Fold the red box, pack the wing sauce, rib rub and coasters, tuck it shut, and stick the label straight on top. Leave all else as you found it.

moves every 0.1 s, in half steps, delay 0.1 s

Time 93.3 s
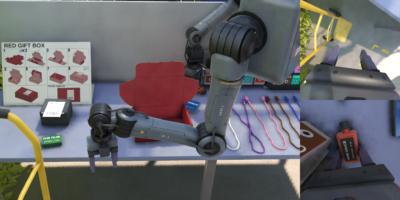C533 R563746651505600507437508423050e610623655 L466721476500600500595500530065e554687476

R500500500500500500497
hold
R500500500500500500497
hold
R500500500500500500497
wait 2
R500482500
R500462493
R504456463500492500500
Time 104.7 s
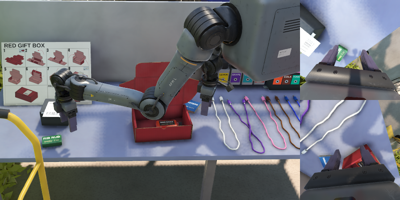C533 R566720564500600500465500406061e605624620 L420727540500600500555500416070e504675514

L436524493502538501500
L442530495501536503500
L451534496499534502500
L472522497500522500500
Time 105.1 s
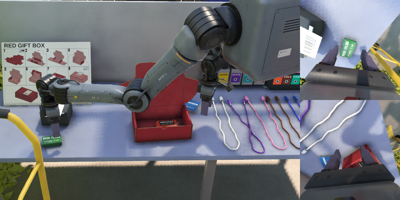C533 R566720564500600500465500406061e605624620 L406734539500600500529500404070e490666513

hold
hold
hold
hold
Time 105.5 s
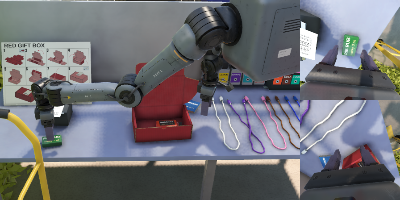C533 R566720564500600500465500406061e605624620 L404735539500600500523500403070e488665513

hold
L498520499500498500500
L498536499
L498536499
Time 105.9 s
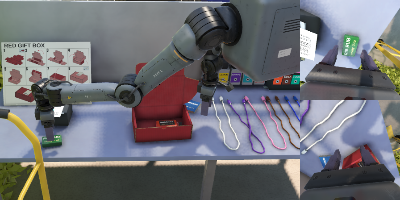C533 R566720564500600500465500406061e605624620 L404738539500600500523500403070e487663513

L497530501
L500530500
L500528500
L500518500
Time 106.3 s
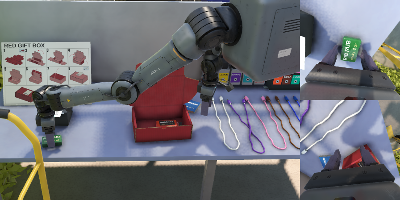C533 R566720564500600500465500406061e605624620 L404746539500600500523500403070e485661514

hold
hold
hold
L500500500500500500497
L500500500500500500496
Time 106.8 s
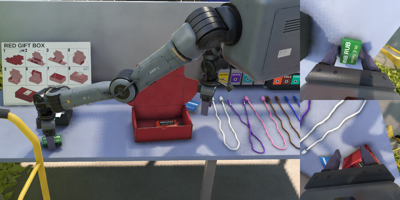C533 R566720564500600500465500406061e605624620 L404747539500600500524500403070e484660514

hold
L500500500500500500497
hold
L500500500500500500497
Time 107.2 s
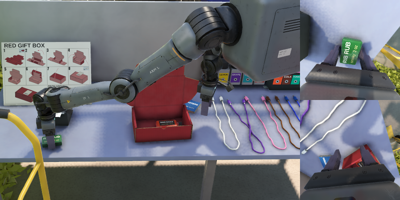C533 R566720564500600500465500406061e605624620 L404747539500600500524500403063e484660514

hold
L500500500500500500497
hold
L500500500500500500497
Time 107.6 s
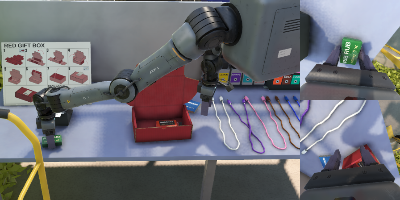C533 R566720564500600500465500406061e605624620 L404747539500600500524500403057e484660514

hold
L500500500500500500497
hold
L500500500500500500497
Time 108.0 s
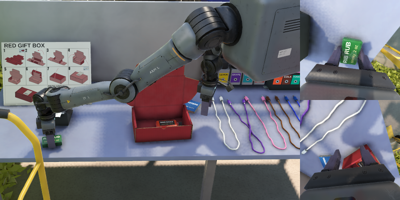C533 R566720564500600500465500406061e605624620 L404747539500600500524500403051e484660514

hold
hold
L500500500500500500496
L500500500500500500508
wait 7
Le507506507
Le512510515
hold
Le507502519
